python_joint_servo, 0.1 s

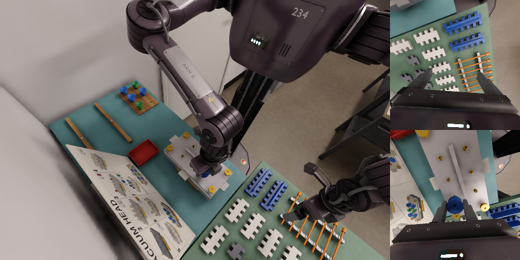R joints 87 8 -108 85 -71 -2 103, 451 13 144, 0 0 -100, -90 43 0, 38. L joints 110 68 -130 114 -68 -2 -172, 401 331 182, 0 0 -100, -82 57 0, 110. Torso joints 864. Base. Camera 690 57 740, -51 -23 -83, -53 84 9
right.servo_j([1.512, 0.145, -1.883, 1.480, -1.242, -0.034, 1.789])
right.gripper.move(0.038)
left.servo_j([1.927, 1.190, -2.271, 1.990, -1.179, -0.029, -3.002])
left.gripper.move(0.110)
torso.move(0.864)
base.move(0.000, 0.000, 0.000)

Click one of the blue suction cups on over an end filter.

right.servo_j([1.505, 0.144, -1.887, 1.476, -1.237, -0.040, 1.786])
right.gripper.move(0.000)
